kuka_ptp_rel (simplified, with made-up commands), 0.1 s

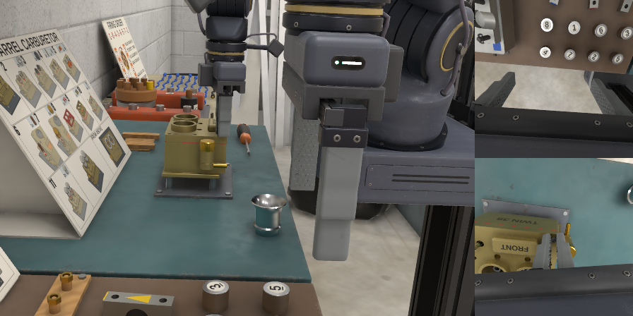R joints -18 49 30 115 -52 49 -106, 324 33 901, 0 0 -100, -20 98 0, 8. L joints 39 14 -23 93 -5 57 -59, 260 587 988, 0 0 -100, 0 -100 0, 110. Torso joints 542. Base. Camera 331 936 1128, -4 -95 -30, -100 3 5

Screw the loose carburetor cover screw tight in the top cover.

R: PTP_REL {A1 -2.07, A2 -0.54, A3 -2.50, A4 -0.22, A5 2.17, A6 -0.95, A7 10.43}
R: GRIP(0.4)
